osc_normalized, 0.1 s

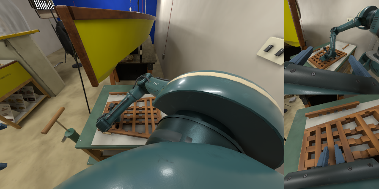R 470 -277 45, 45 -64 -63, -80 -60 4, 19. L 446 97 335, -25 -97 -7, -94 26 -21, 110. Base. Head -53 43. Camera 79 -66 613, 44 -58 -69, -80 -60 0

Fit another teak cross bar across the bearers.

[-0.002, -0.002, -0.010, 0.012, -0.015, 0.000, 1.00, 0.000, 0.000, 0.000, 0.000, 0.000, 0.000, -1.00, 0.000, 0.000, 0.000, 0.000, 0.000]
